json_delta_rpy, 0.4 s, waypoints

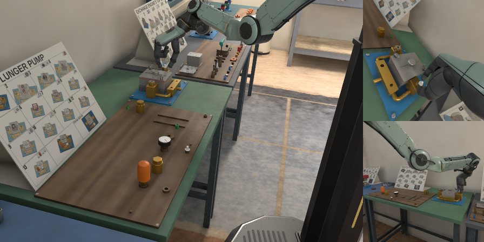R 554 -447 889, 4 2 -100, 97 25 4, 12, tips 19 34 148, 21 78 150, 8 52 89, -13 48 80. Base. Camera 496 1088 1458, -2 -88 -48, -100 -1 6

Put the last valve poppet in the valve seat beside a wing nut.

{"arm": {"position": {"x": -5.2, "y": 31.1, "z": 37.5}, "rotation": {"roll": -0.1, "pitch": -0.1, "yaw": 0.7}, "thumb": {"thumb_x": -0.2, "thumb_y": -0.2, "thumb_z": 0.0}, "index": {"index_x": -0.1, "index_y": -0.3, "index_z": -0.1}, "middle": {"middle_x": 0.0, "middle_y": 0.1, "middle_z": 0.2}, "ring": {"ring_x": 0.0, "ring_y": 0.0, "ring_z": 0.1}}}
